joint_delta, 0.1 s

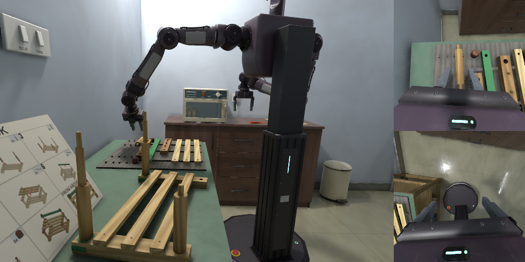R joints 3 0 -36 112 5 -114 32, 367 -11 212, 1 -1 -100, 0 -100 1, 110. L joints -11 90 -60 62 14 38 -102, 288 676 107, 49 -19 -85, -36 -93 0, 41. Torso joints 852. Base. Camera -1015 664 367, 95 -25 -21, -24 -97 3

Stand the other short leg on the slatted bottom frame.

R502498503496500500498500 L503500503501494499497500 B537481534
